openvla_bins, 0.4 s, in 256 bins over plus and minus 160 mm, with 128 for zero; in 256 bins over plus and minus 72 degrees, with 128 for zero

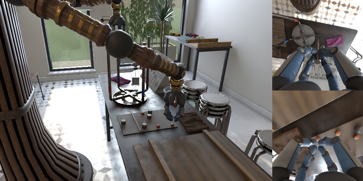R 218 162 1184, 0 91 41, -58 -33 74, 16, tips 0 -20 176, 16 0 174, 0 16 174, -16 0 174. L -140 -378 1506, -1 91 40, -94 -15 30, 14, tips 0 16 179, 17 0 179, 1 -17 180, -17 0 180. Base. Camera 685, 1 -92 -40

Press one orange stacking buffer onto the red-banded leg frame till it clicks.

128 132 129 128 128 128 41 128 128 128 128 128 128 128 128 128 128 128 128 128 128 128 128 128 128 0 128 128 128 128 128 128 128 128 128 128 128 128 128 128 128
